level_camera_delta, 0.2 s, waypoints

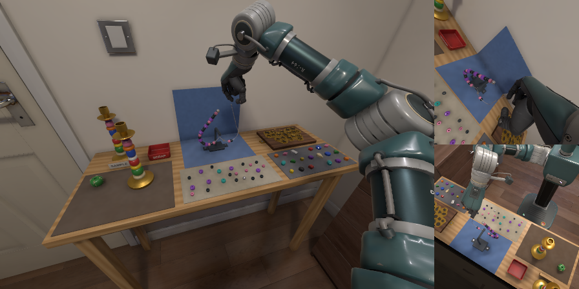R 62 174 511, 26 96 7, -50 7 86, 11, tips 18 29 107, 17 65 108, 7 44 73, -10 42 63, -22 38 57. Base. Head -18 33. Camera 401, 0 55 83, 100 0 0

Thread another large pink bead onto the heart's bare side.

R526512458499509506501t500500501i500500500m500500500r500500501l501500502 B500500500
